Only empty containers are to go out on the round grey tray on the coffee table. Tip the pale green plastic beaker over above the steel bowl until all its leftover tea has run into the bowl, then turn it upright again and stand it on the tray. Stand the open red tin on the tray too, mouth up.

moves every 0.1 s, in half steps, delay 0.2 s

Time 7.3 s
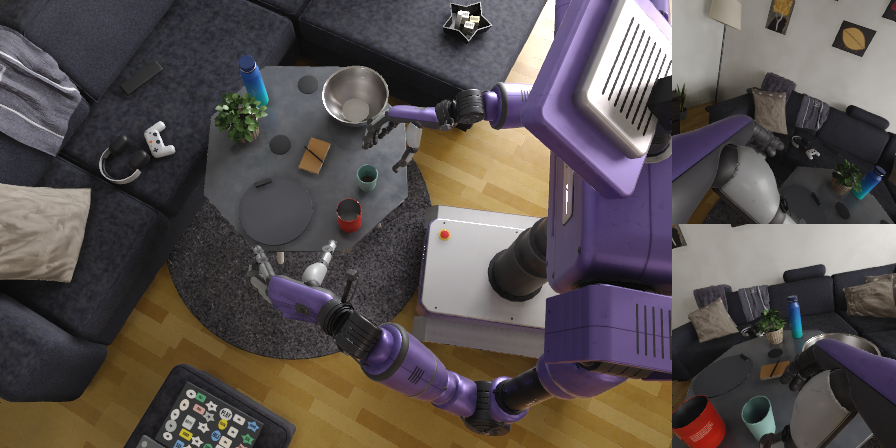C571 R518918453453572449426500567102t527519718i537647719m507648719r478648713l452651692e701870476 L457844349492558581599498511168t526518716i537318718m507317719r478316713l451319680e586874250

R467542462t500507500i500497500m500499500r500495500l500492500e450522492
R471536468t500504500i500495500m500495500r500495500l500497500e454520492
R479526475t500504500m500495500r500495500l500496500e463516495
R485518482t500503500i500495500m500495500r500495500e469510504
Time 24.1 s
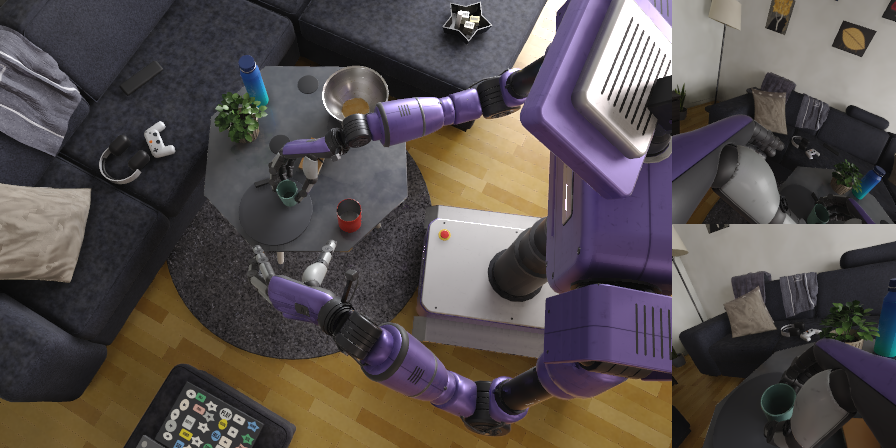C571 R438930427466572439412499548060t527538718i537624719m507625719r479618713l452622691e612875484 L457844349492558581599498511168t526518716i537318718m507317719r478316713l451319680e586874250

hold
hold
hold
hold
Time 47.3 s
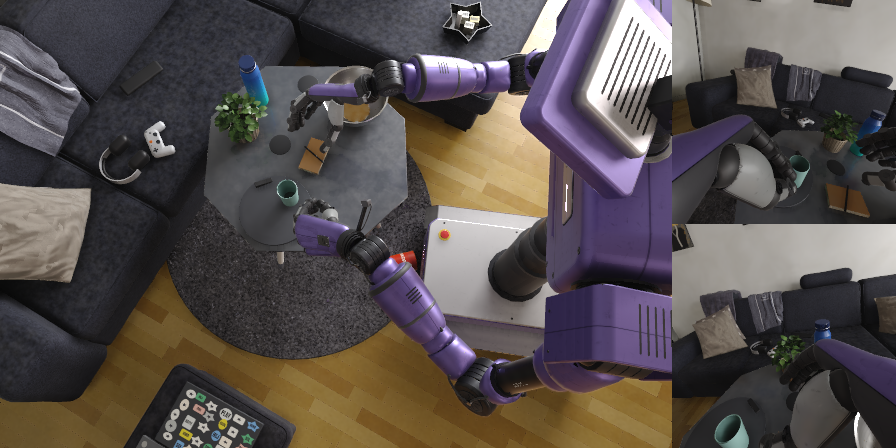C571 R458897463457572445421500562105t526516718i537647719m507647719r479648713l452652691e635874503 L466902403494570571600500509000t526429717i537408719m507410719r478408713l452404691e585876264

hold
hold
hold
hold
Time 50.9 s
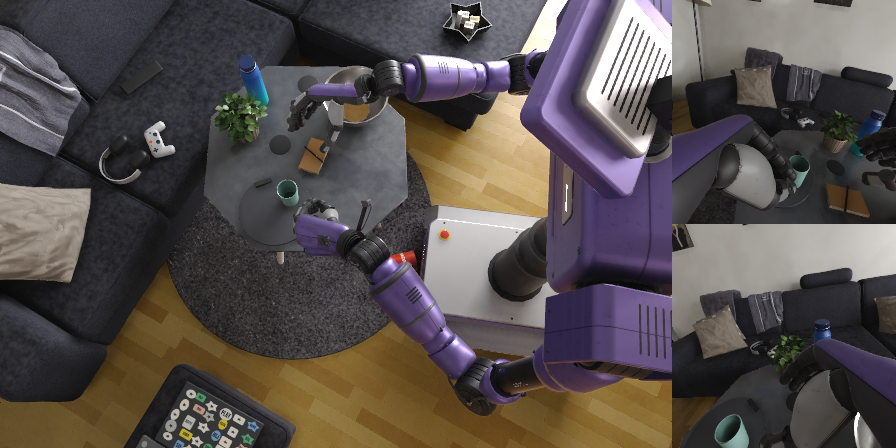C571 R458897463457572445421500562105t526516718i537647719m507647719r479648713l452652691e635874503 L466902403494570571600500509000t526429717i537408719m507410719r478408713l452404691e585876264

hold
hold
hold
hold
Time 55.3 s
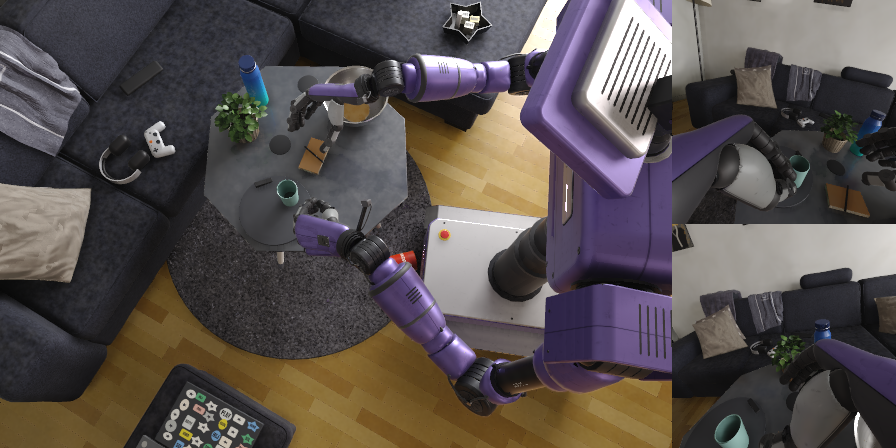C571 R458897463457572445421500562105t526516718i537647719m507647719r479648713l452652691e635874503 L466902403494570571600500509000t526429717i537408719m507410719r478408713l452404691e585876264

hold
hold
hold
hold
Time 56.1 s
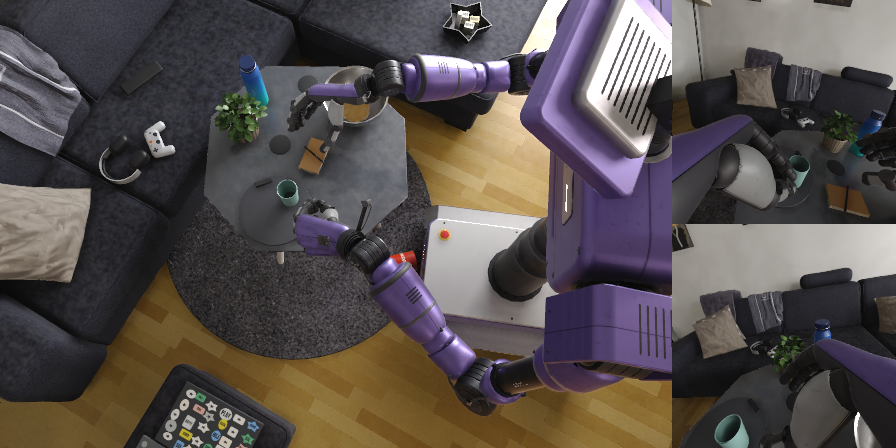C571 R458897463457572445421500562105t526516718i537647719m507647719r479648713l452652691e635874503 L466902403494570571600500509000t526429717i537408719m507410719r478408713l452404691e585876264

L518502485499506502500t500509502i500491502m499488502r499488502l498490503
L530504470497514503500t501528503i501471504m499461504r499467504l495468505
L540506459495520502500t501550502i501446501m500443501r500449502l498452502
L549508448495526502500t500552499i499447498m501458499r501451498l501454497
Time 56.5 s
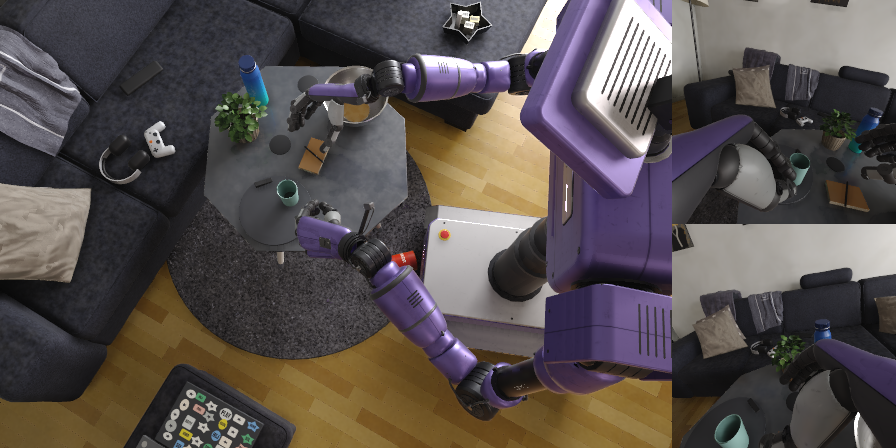C571 R458897463457572445421500562105t526516718i537647719m507647719r479648713l452652691e635874503 L469903400497571570600501503019t526440719i537397722m507393721r477393715l449390695e585875257

L555512443495534502500t499535497l502476496
L555510443493538502500m500489498r501487497l503485495e442432379
L552508444493538502500t500505499e434422389
L549508448493538502500r500498500
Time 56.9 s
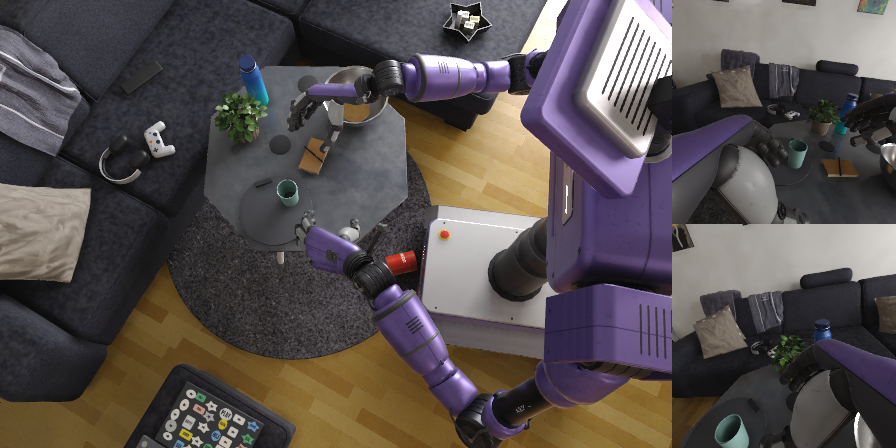C571 R458897463457572445421500562105t526516718i537647719m507647719r479648713l452652691e635874503 L481905388509575566598505481118t526491718i537344720m507350720r478345713l450346692e580866234

L548508449493538502500m500498500
L546508451493538502500
L546508451491536501500
L546506451491536501500
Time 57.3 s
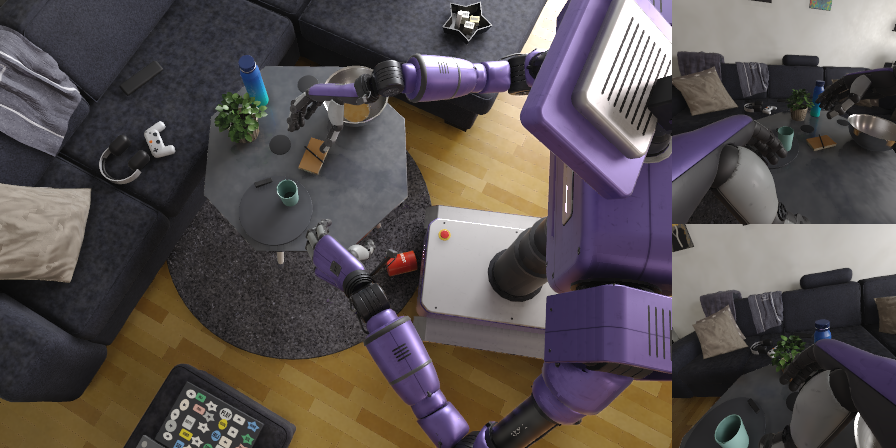C571 R458897463457572445421500562105t526516718i537647719m507647719r479648713l452652691e635874503 L493908377523579556589507454123t526493717i536344720m507344719r478342713l453345691e570850215

L547506453491536501500
L547506453493536502500
L549508454493536502500
L551508453491536501500
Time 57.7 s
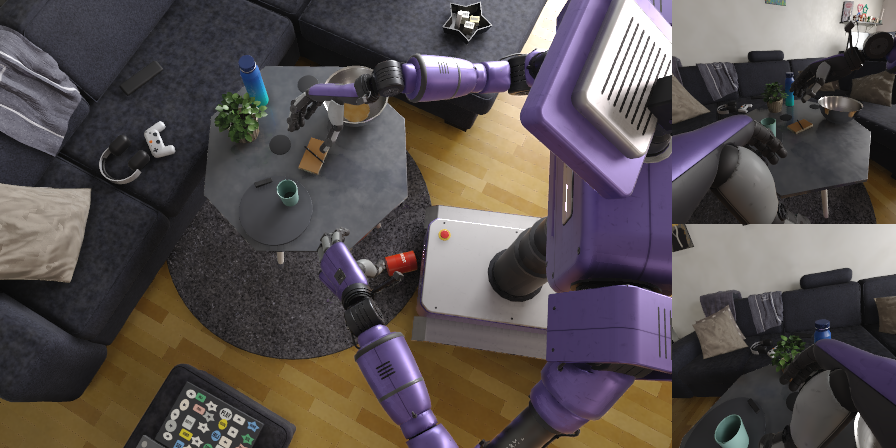C571 R458897463457572445421500562105t526516718i537647719m507647719r479648713l452652691e635874503 L504911366533584543573506432123t526493717i536344720m507344719r478342713l453345691e562836205

L554508451491536501500
L557510448491536501500
L560512447491534501500
L556510450491528501500
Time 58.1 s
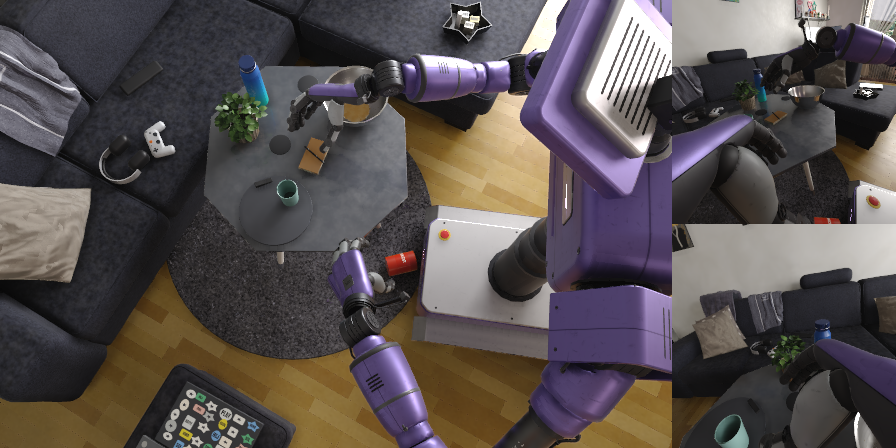C571 R458897463457572445421500562105t526516718i537647719m507647719r479648713l452652691e635874503 L516913354540587528552504415123t526493717i536344720m507344719r478342713l453345691e560829199

L550508456494524500500
L535506468494516498500
L519504482497510497500
L511502493
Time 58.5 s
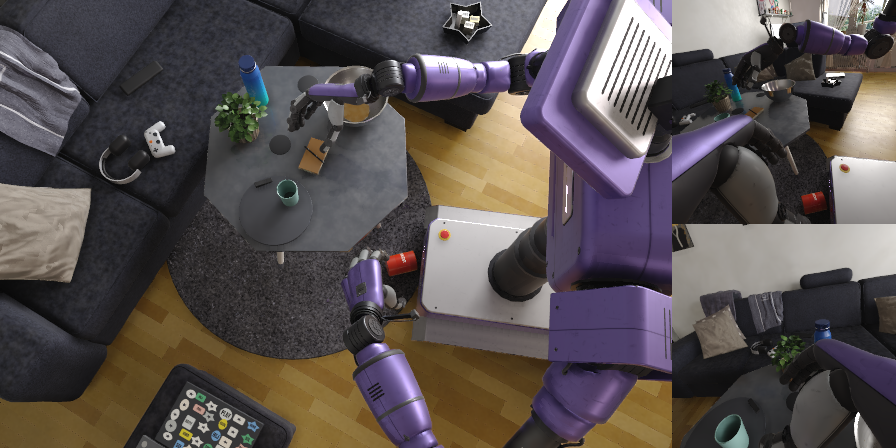C571 R458897463457572445421500562105t526516718i537647719m507647719r479648713l452652691e635874503 L526916344541589518536501407123t526493717i536344720m507344719r478343713l453345691e562826195

hold
L502498501498500499500
hold
hold
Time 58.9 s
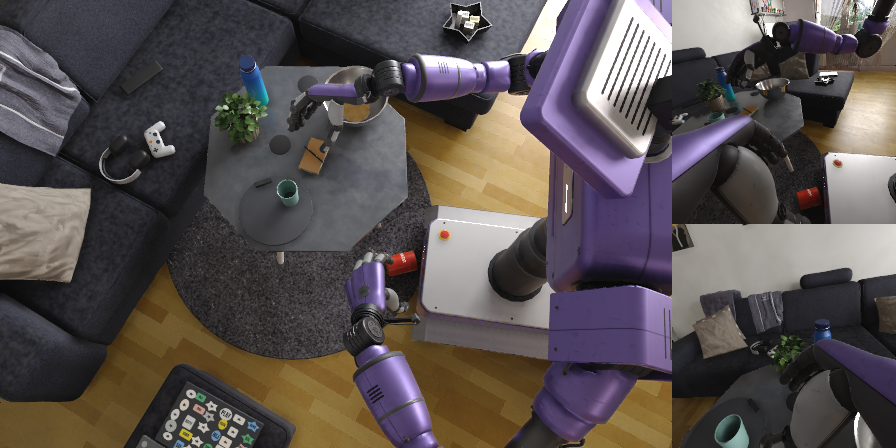C571 R458897463457572445421500562105t526516718i537647719m507647719r479648713l452652691e635874503 L528916343543589516534500406123t526493717i536344720m507344719r478343713l453345691e562826195

hold
hold
hold
hold
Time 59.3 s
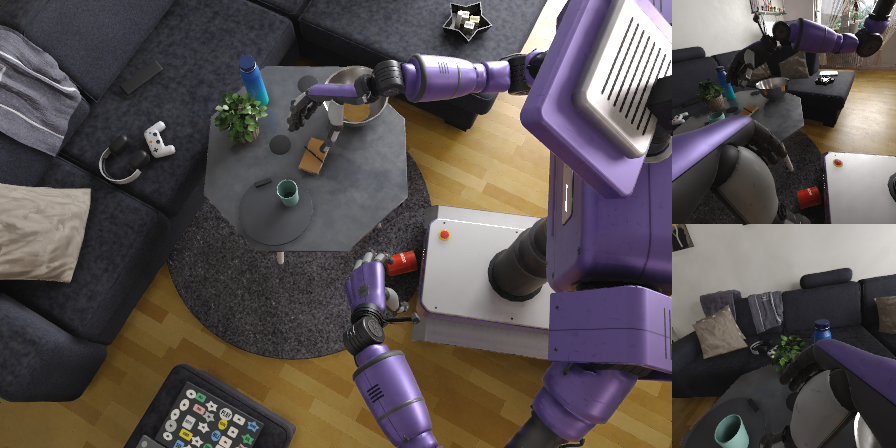C571 R458897463457572445421500562105t526516718i537647719m507647719r479648713l452652691e635874503 L528916342543589516534500406123t526493717i536344720m507344719r478343713l453345691e562826195

hold
hold
hold
L503500499
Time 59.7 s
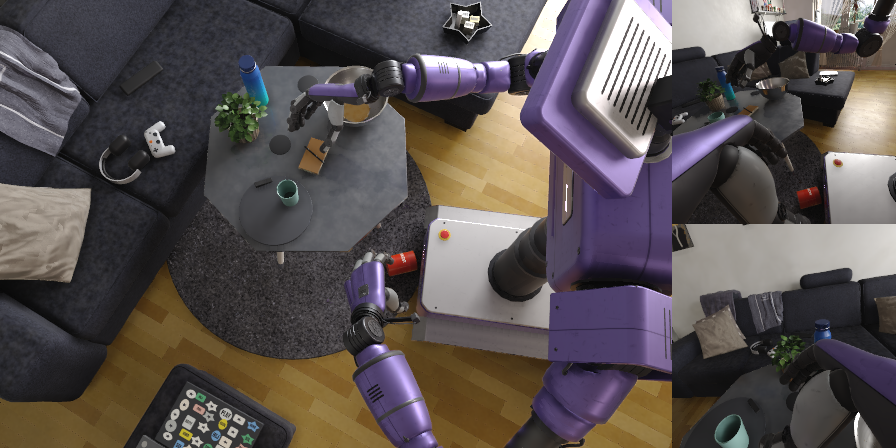C571 R458897463457572445421500562105t526516718i537647719m507647719r479648713l452652691e635874503 L528916342543589516534500406123t526493717i536344720m507344719r478343713l453345691e562826195

R502496501 L503504499
Re487510502 L502510501e498522510
Re485516501 L502512501e500532511
Re484518503 L502516501e500534511
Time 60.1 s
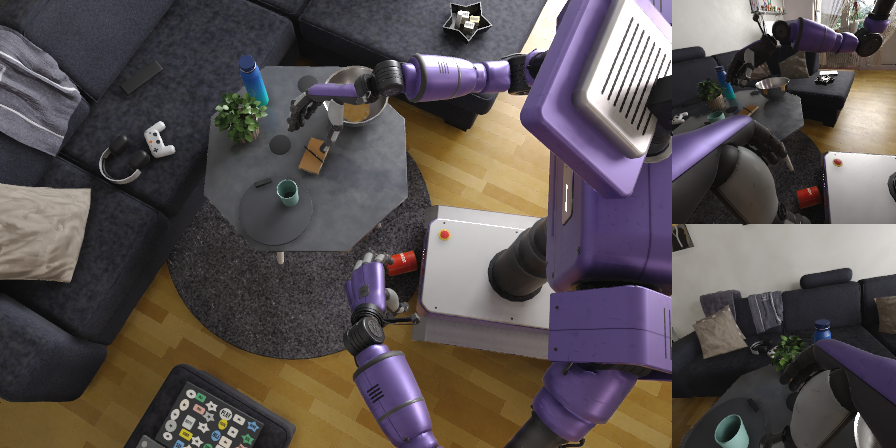C571 R458897463457572445421500562105t526516718i537647719m507647719r479648713l452652691e635875503 L528917342542589516534500406123t526493717i536344720m507344719r478343713l453345691e562827196

Re482518504 L500516500e498534510
Re481520506 L504522499e498538510
Re481524506 L502526501e498542510
R500496500e478526507 L502528501e498544510
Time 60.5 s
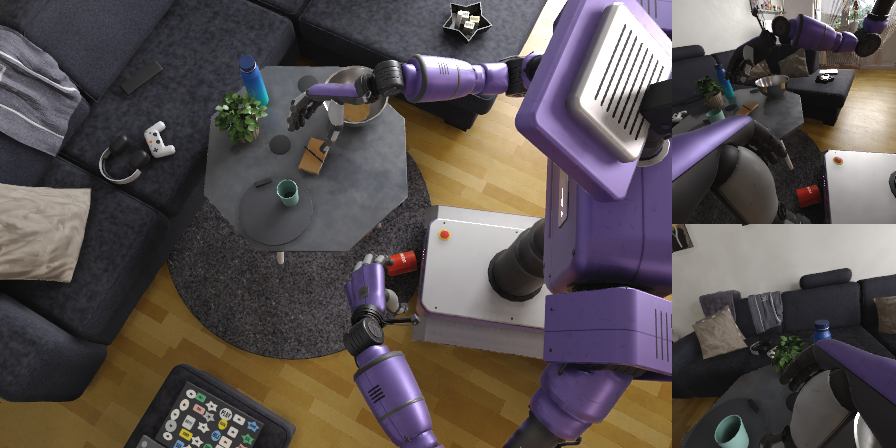C571 R458897463457572445422500562105t526516718i537647719m507647719r478648713l452652691e634879504 L528922342543589516534500406123t526493717i536344720m507344719r478343713l453345691e564834196

Re478528507 L504532501e498546510
Re476530508 L502534501e497548509
Re475532510 L500536500e497552509
R502496501e473534509 L503538499e497554509
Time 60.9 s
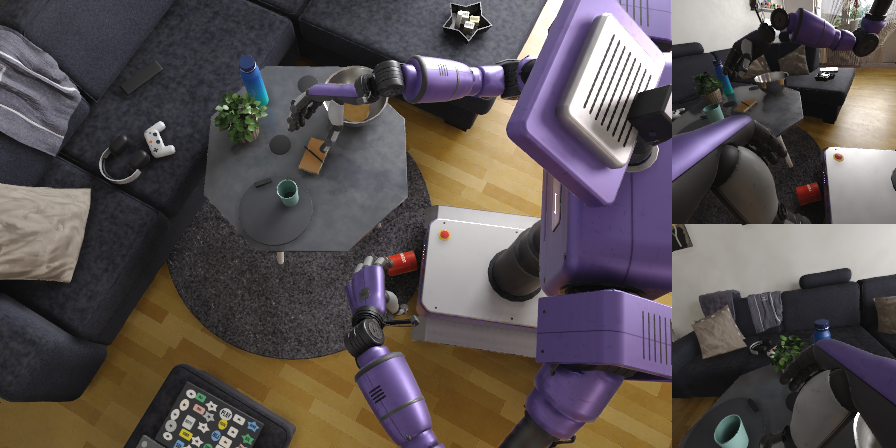C571 R458897463457572446422500562105t526516718i537647719m507647719r479648713l452652691e631886505 L528929343543589516534500406123t526493717i536344720m507344719r478343713l453345691e565843196

Re473536509 L503540499e497554509
R500496500e471536509 L502542501e497556509
Re471534511 L502542501e497556509
Re471534511 L502542501e497556509
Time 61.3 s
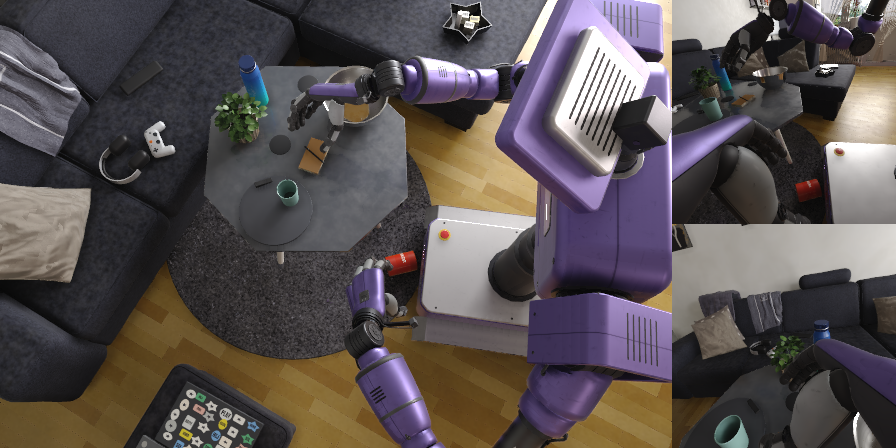C571 R458897463457572446422500562105t526516718i537647719m507647719r479648713l452652691e627895507 L528938342543589516534500406123t526493717i536344720m507344719r478343713l453345691e565854196

Re471534509 L500542500500500500500e497554509
Re471534509 L503544499e497554509
Re469534508 L502544501e497554509
Re469534508 L502542501e497554509
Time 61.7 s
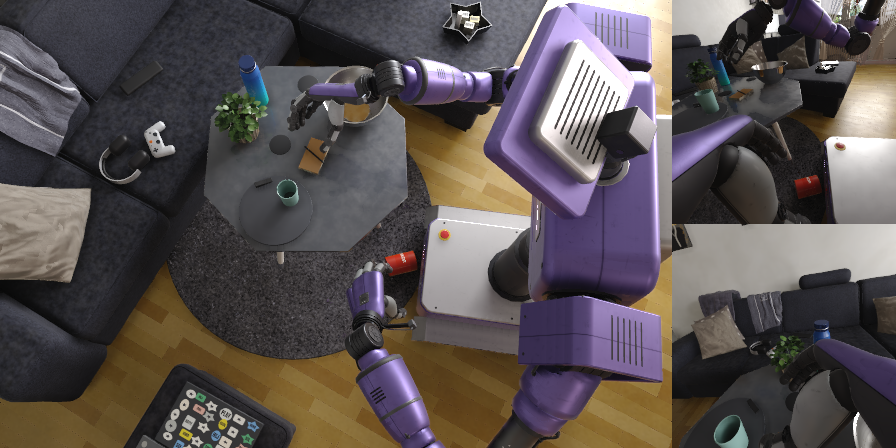C571 R458897463457572446422500562105t526516718i537647719m507647719r479648713l452652691e623903508 L528948342543589516534500406123t526493717i536344720m507344719r478343713l453345691e566865196

Re469534508 L500540500e497554509
Re469534508 L502538501e495552509
Re468534507 L502538501e495552509
Re467532509 L500536500e495552507
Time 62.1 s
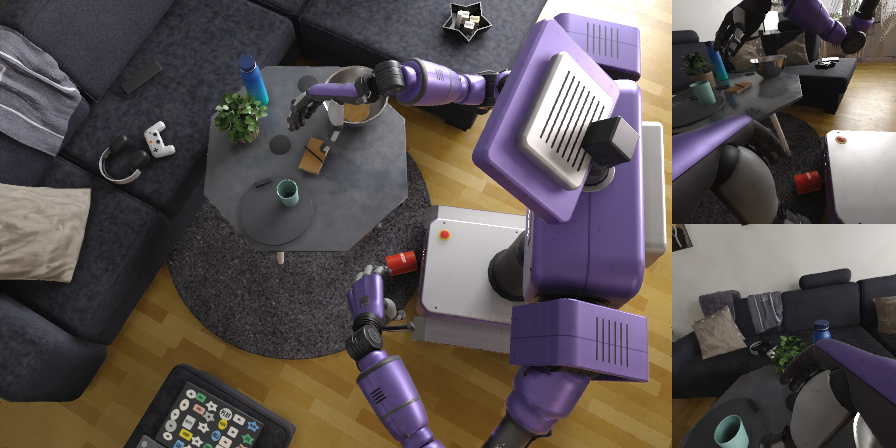C571 R458897463457572446422500562105t526516718i537647719m507647719r479648713l452652691e617911510 L528958342543589516534500406123t526493717i536344720m507344719r478343713l453345691e567876196

Re467532509 L500534500e494550506
R501500498e467532509 L502532501e494548506
Re468530507 L502528501e494548506
Re472526507 L500524500e495542507
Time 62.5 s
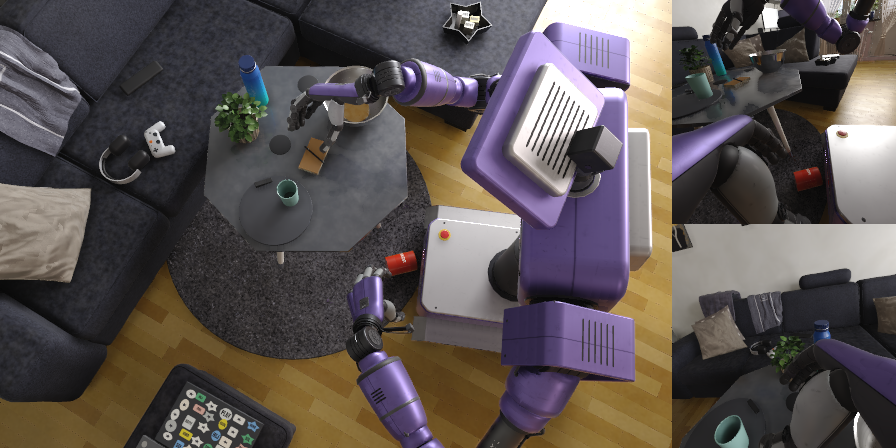C571 R458897463457572446422500562105t526516718i537647719m507647719r478648713l452652691e611918512 L528966342543589516534500406123t526493717i536344720m507344719r478343713l453345691e567886196

R502498501e477520504 L500522500e495534509
Re480516503 L500520500e495530509
R502502501e484514503 L502516501e497528509
Re487510502 L500512500e497524509
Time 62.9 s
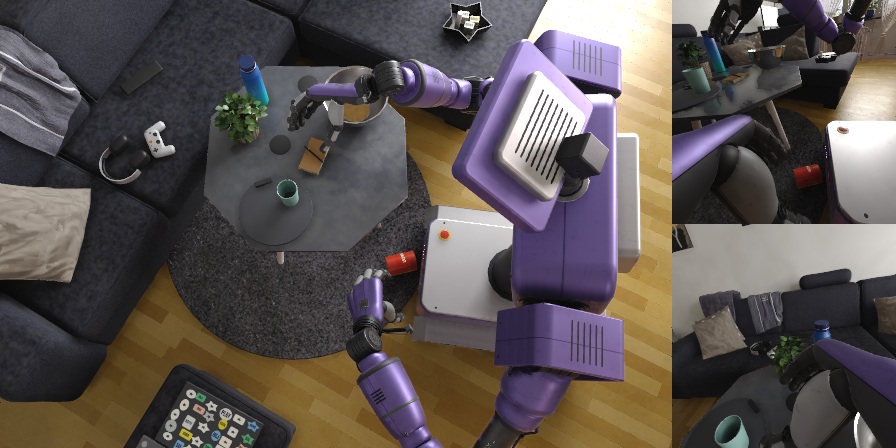C571 R458897463457572446422500562105t526516718i537647719m507647719r478648713l452652691e606923513 L528971342543589516534500406123t526493717i536344720m507344719r478343713l453345691e567893196

L500508500e497518509
R502500501 Le497514509
L502502501
hold
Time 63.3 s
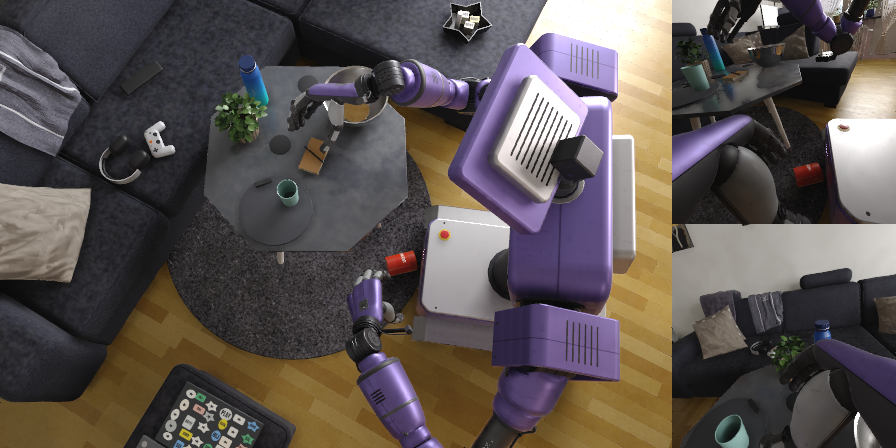C571 R458897463457572445421500562105t526516718i537647719m507647719r479648713l452652691e604925514 L528973342543589516534500406123t526493717i536344720m507344719r478343713l453345691e567896196

hold
hold
hold
hold
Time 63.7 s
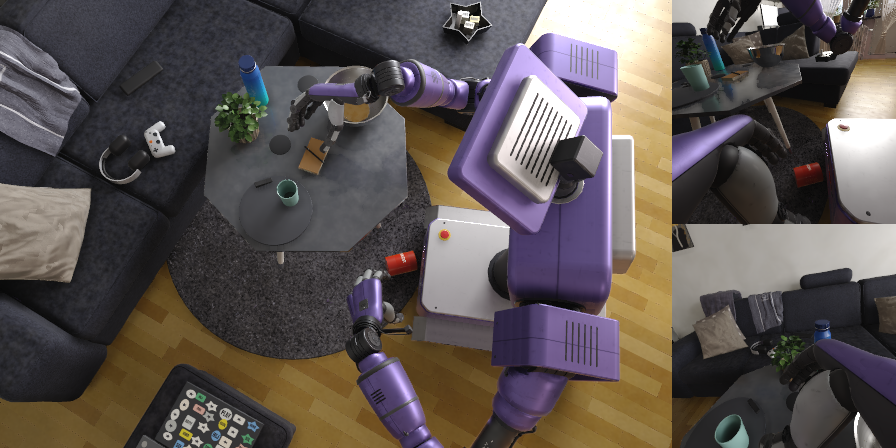C571 R458897463457572445421500562105t526516718i537647719m507647719r479648713l452652691e604925514 L528973342543589516534500406123t526493717i536344720m507344719r478343713l453345691e567896196

hold
hold
hold
hold
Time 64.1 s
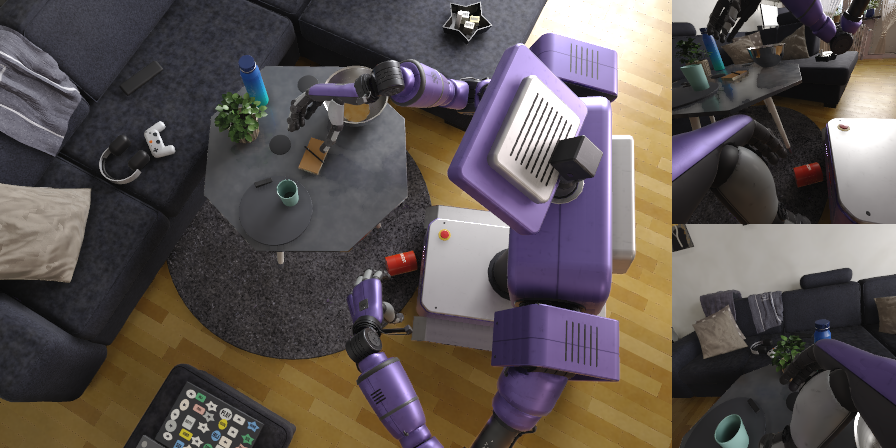C571 R458897463457572445421500562105t526516718i537647719m507647719r479648713l452652691e604925514 L528973342543589516534500406123t526493717i536344720m507344719r478343713l453345691e567896196

hold
hold
hold
hold
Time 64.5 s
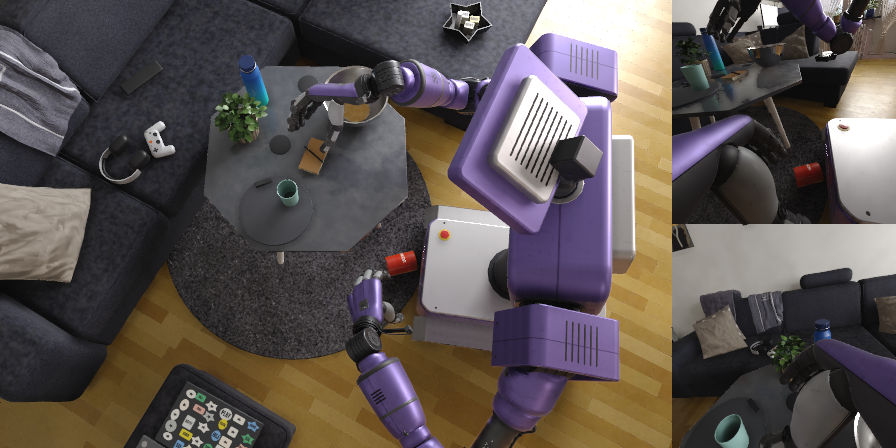C571 R458897463457572445421500562105t526516718i537647719m507647719r479648713l452652691e604925514 L528973342543589516534500406123t526493717i536344720m507344719r478343713l453345691e567896196

hold
hold
hold
hold
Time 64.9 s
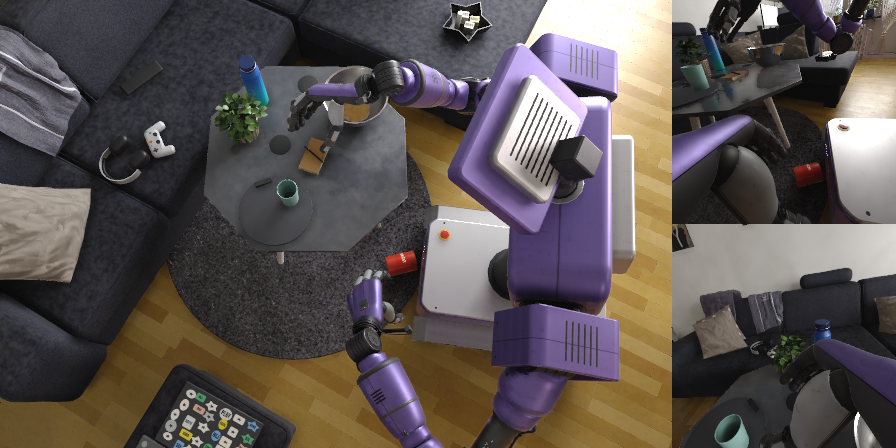C571 R458897463457572445421500562105t526516718i537647719m507647719r479648713l452652691e604925514 L528973342543589516534500406123t526493717i536344720m507344719r478343713l453345691e567896196

hold
hold
hold
hold
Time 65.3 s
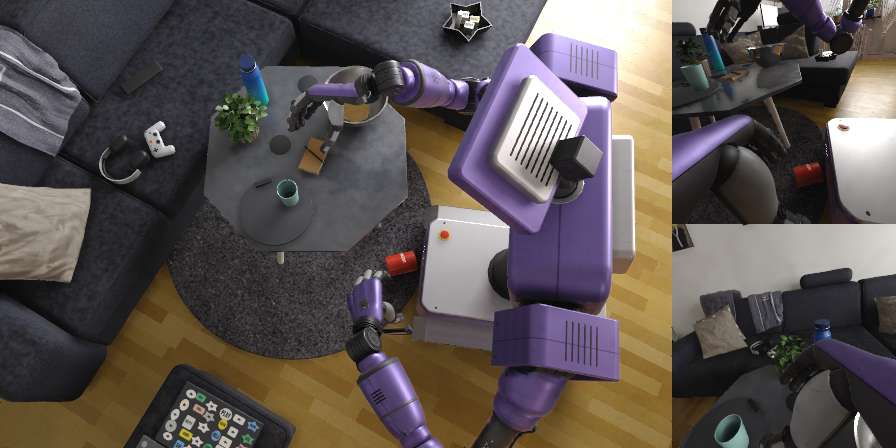C571 R458897463457572445421500562105t526516718i537647719m507647719r479648713l452652691e604925514 L528973342543589516534500406123t526493717i536344720m507344719r478343713l453345691e567896196

hold
hold
hold
hold
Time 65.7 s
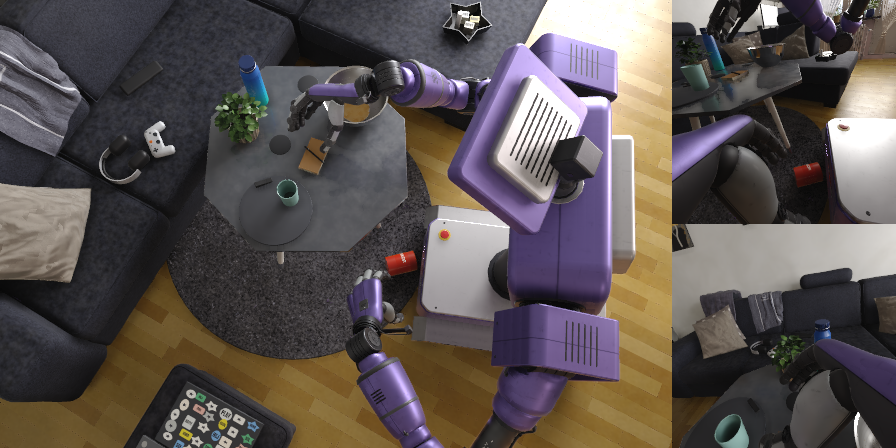C571 R458897463457572445421500562105t526516718i537647719m507647719r479648713l452652691e605925514 L528973342543589516534500406123t526493717i536344720m507344719r478343713l453345691e567896196

hold
hold
hold
hold
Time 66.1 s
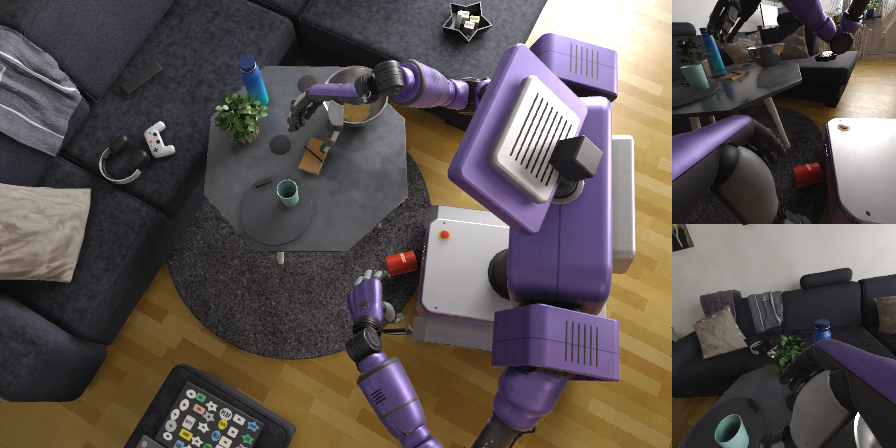C571 R458897463457572445421500562105t526516718i537647719m507647719r479648713l452652691e605925514 L528973342543589516534500406123t526493717i536344720m507344719r478343713l453345691e567896196

hold
hold
hold
hold
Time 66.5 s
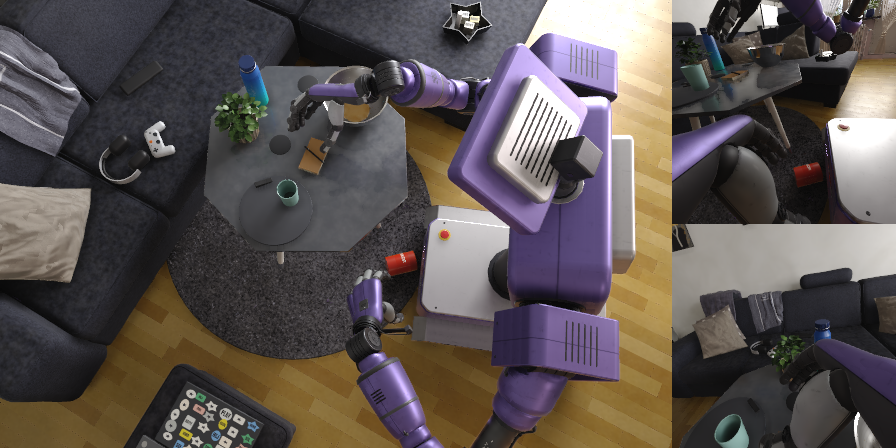C571 R458897463457572445421500562105t526516718i537647719m507647719r479648713l452652691e605925514 L528973342543589516534500406123t526493717i536344720m507344719r478343713l453345691e567896196

hold
hold
hold
hold
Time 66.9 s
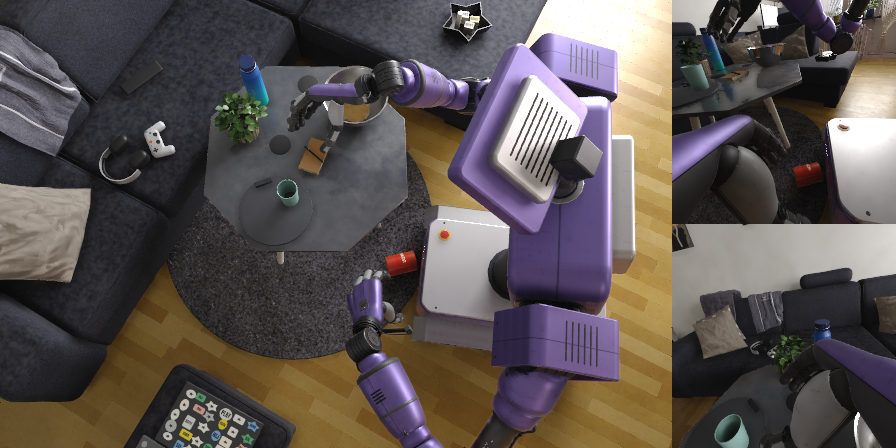C571 R458897463457572445421500562105t526516718i537647719m507647719r479648713l452652691e605925514 L528973342543589516534500406123t526493717i536344720m507344719r478343713l453345691e567896196

hold
hold
hold
hold
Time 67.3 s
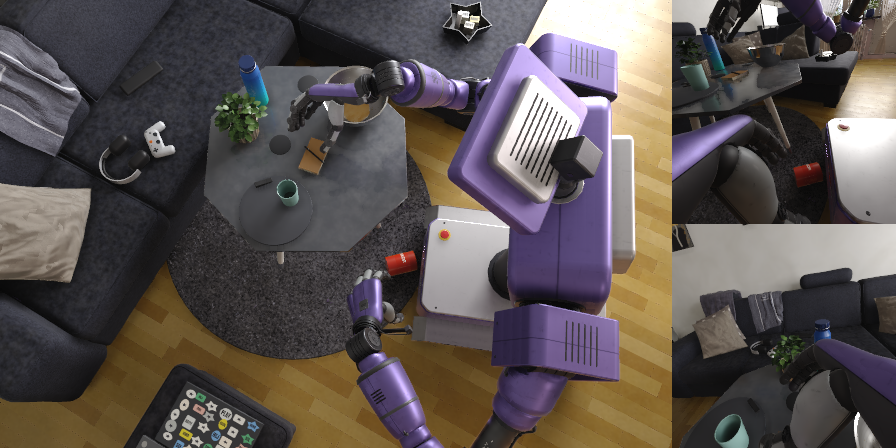C571 R458897463457572445421500562105t526516718i537647719m507647719r479648713l452652691e605925514 L528973342543589516534500406123t526493717i536344720m507344719r478343713l453345691e567896196

hold
hold
hold
hold
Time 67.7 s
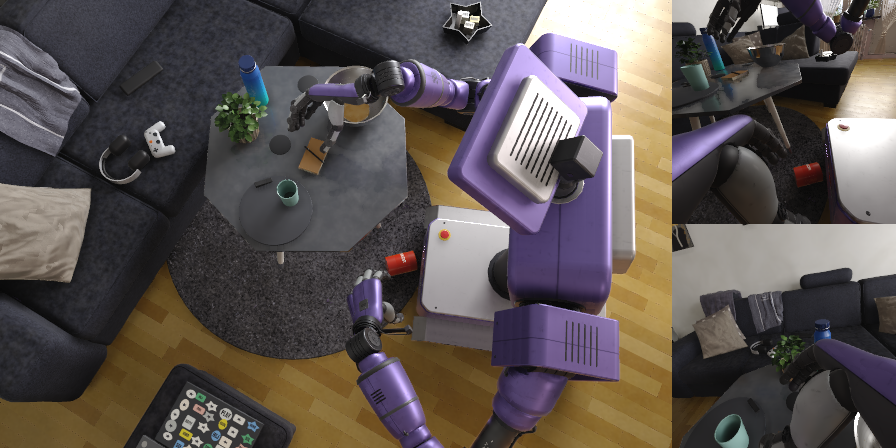C571 R458897463457572445421500562105t526516718i537647719m507647719r479648713l452652691e605925514 L528973342543589516534500406123t526493717i536344720m507344719r478343713l453345691e567896196

hold
hold
hold
hold
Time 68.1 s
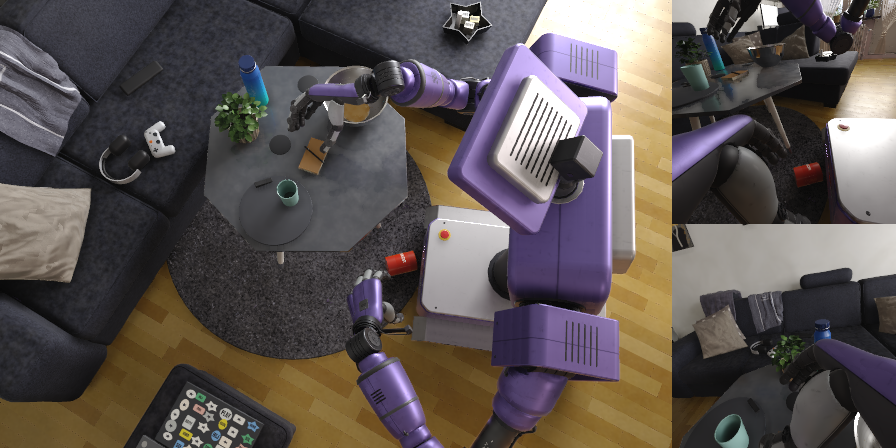C571 R458897463457572445421500562105t526516718i537647719m507647719r479648713l452652691e605925514 L528973342543589516534500406123t526493717i536344720m507344719r478343713l453345691e567896196

hold
hold
hold
hold
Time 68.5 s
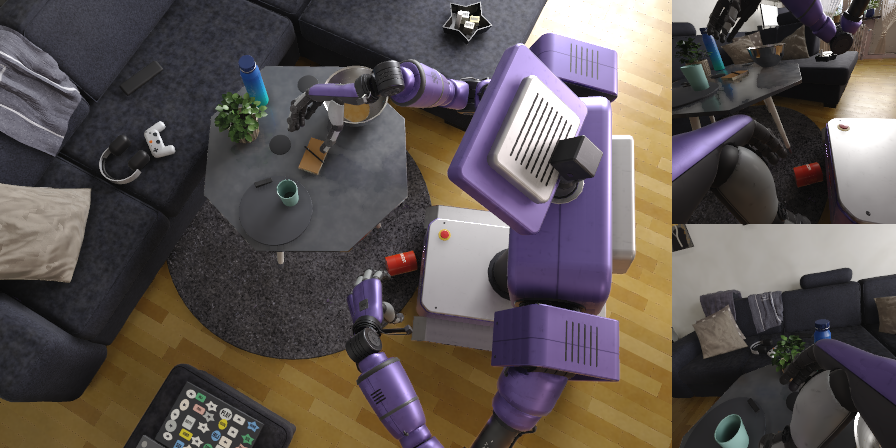C571 R458897463457572445421500562105t526516718i537647719m507647719r479648713l452652691e605925514 L528973342543589516534500406123t526493717i536344720m507344719r478343713l453345691e567896196

L501506504
L498518510500502500500
L494538517
L489554524500504500500
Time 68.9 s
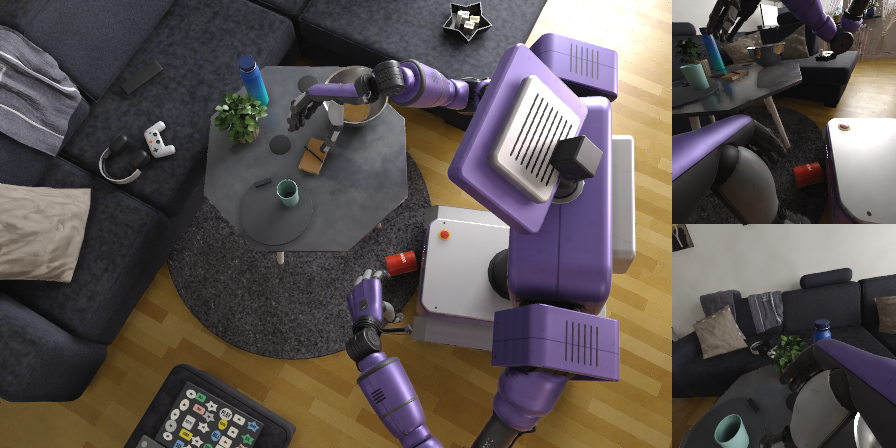C571 R458897463457572445421500562105t526516718i537647719m507647719r479648713l452652691e605925514 L528975343543589516534500406123t526493717i536344720m507344719r478343713l453345691e567897198

L486568533501506498500
L484580539501506498500
L485582546500506500500
L486580550499506502500
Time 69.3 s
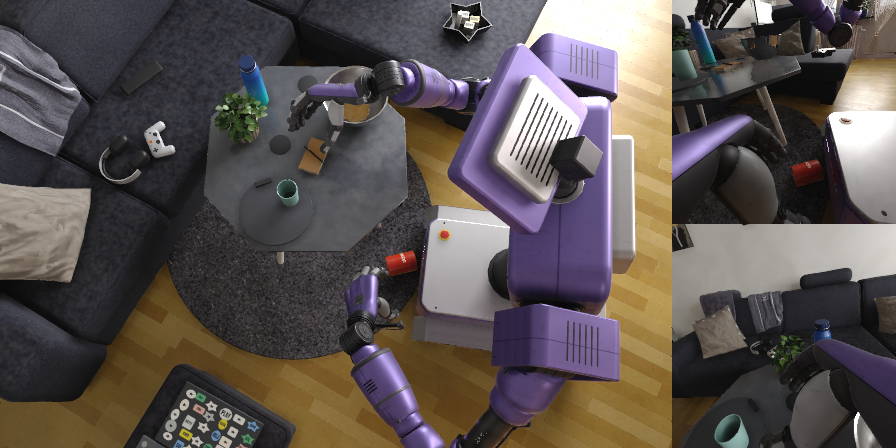C571 R458897463457572445421500562105t526516718i537647719m507647719r479648713l452652691e604925514 L525991350547587514528500404123t526493717i536344720m507344719r478343713l453345691e563906210

L490574558499506502500
L493570566501506503500
L496560575501504504500
L500552581501504504500
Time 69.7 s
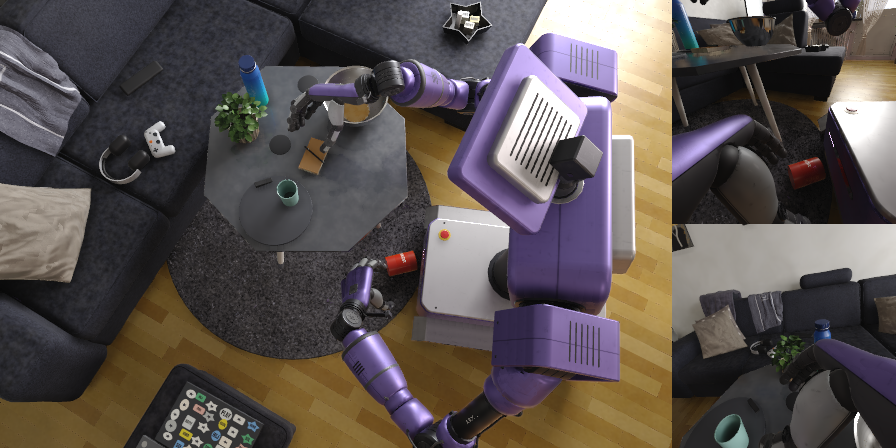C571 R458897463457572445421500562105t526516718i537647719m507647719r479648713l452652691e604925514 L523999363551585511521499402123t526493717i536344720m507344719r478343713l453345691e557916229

L503544586501504504500
L507536587501504504500
L507524579500504506500
L508516567500502506500e488508557
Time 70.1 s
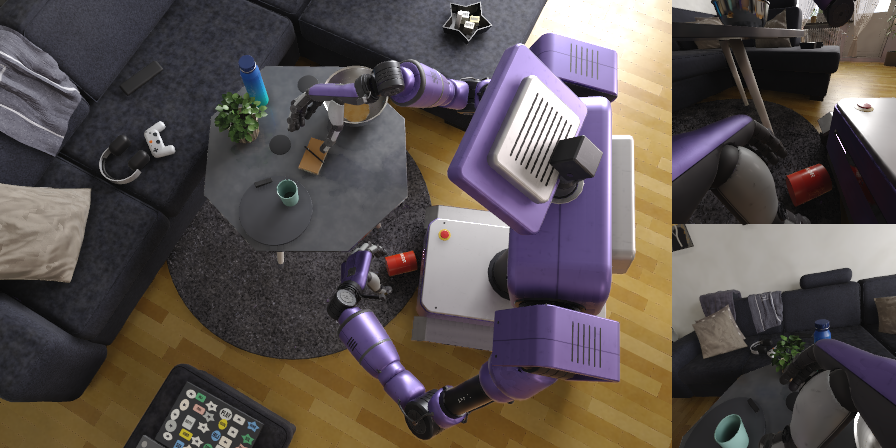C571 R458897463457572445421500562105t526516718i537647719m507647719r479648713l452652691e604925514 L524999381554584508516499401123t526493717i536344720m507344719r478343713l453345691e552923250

L505508544
L503502527
L502500511
hold
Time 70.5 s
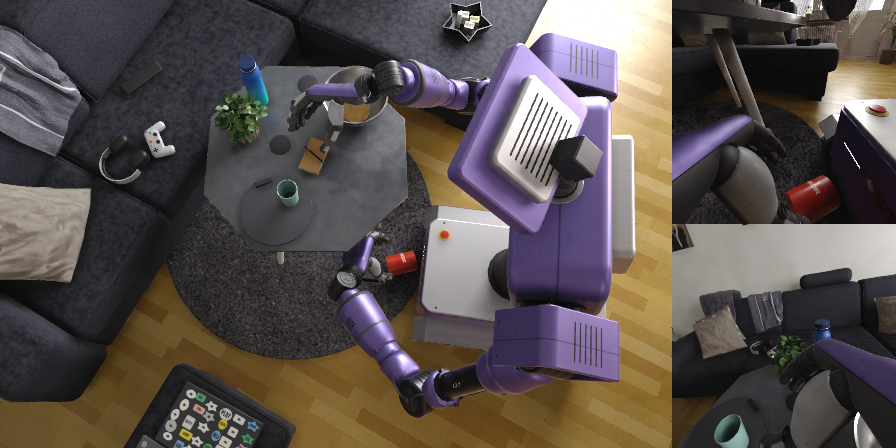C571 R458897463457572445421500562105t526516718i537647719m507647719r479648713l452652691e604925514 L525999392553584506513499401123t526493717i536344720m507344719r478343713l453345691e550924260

hold
hold
hold
hold
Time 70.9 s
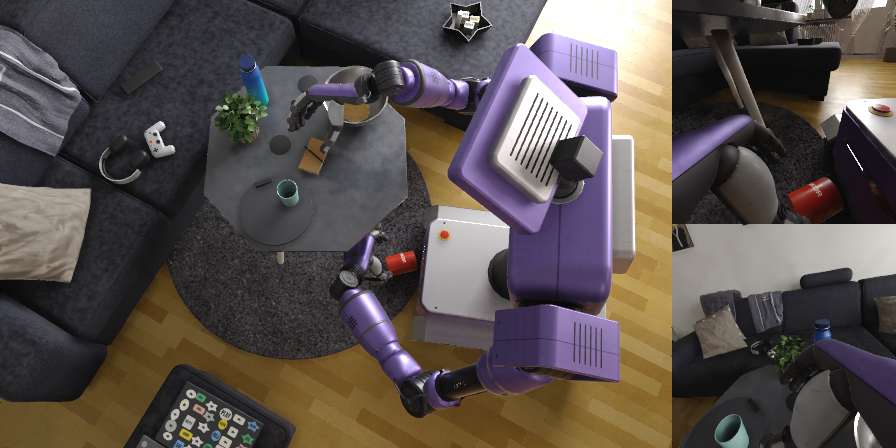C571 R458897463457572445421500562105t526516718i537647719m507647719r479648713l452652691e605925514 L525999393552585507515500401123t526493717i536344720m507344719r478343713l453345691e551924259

hold
hold
hold
hold
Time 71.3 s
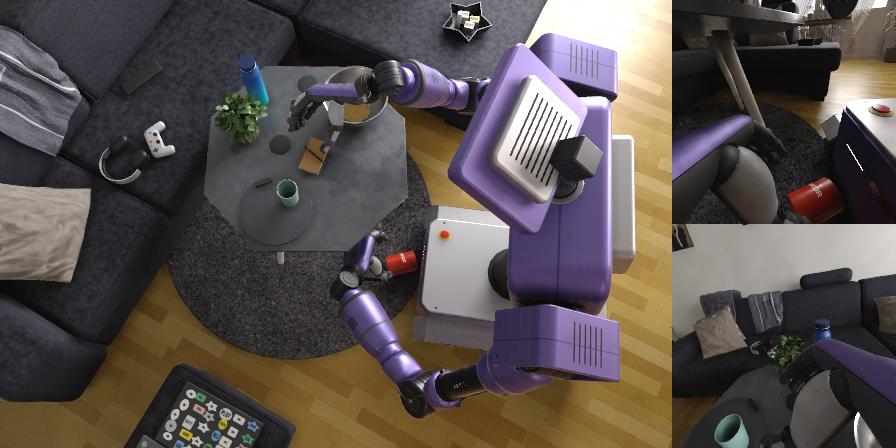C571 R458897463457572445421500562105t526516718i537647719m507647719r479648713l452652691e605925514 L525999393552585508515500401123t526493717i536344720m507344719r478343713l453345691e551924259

hold
hold
hold
hold
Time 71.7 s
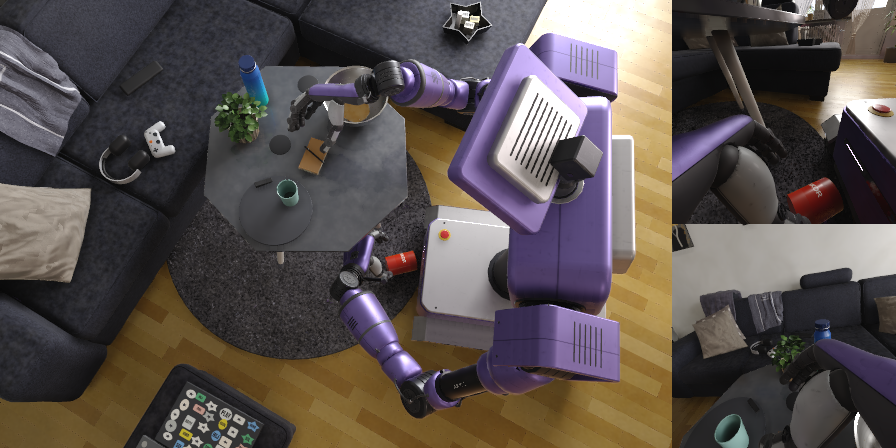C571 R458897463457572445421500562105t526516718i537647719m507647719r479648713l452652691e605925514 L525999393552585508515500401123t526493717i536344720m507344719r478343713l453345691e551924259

hold
hold
hold
hold
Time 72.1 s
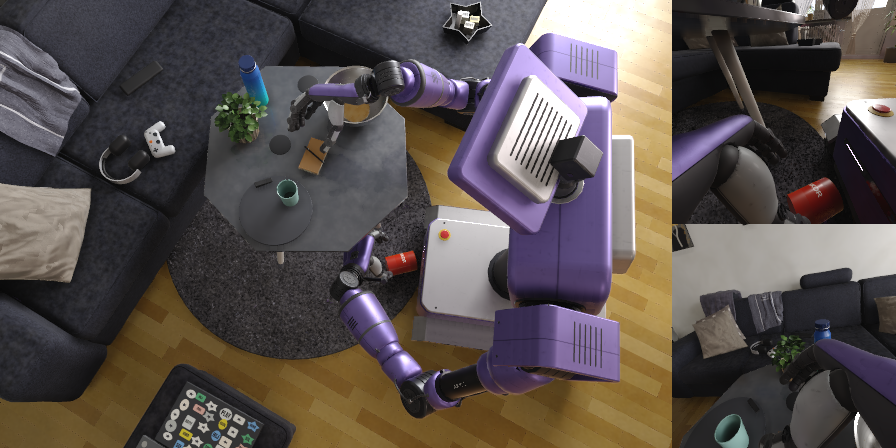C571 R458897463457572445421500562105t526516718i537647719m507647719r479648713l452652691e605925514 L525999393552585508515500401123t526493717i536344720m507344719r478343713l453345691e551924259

hold
hold
hold
hold
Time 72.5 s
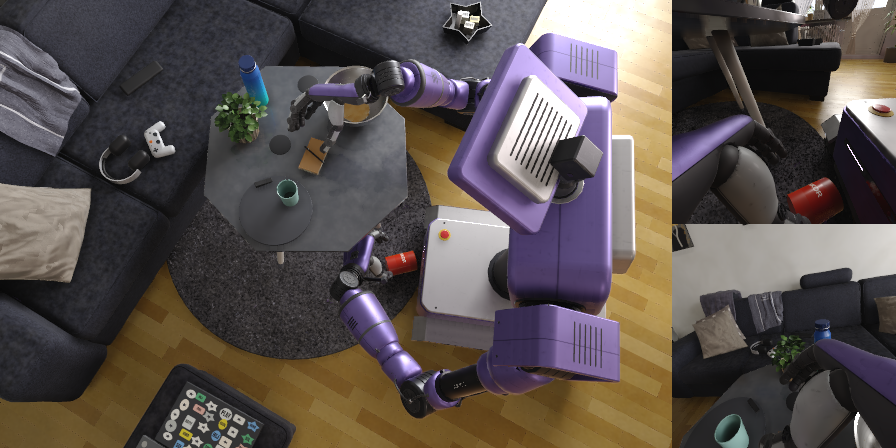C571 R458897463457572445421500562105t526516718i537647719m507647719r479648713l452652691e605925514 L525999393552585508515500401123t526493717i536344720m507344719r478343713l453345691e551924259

hold
hold
hold
hold
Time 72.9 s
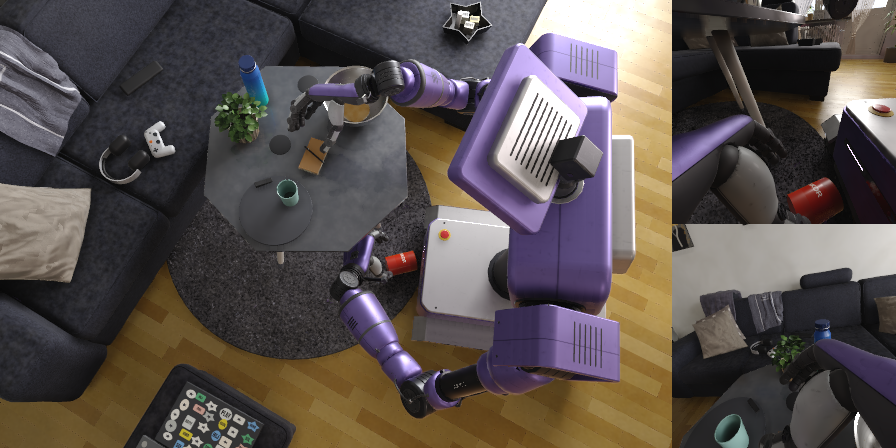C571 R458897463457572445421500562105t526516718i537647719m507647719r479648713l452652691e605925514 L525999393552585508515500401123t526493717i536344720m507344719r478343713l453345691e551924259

hold
hold
hold
hold
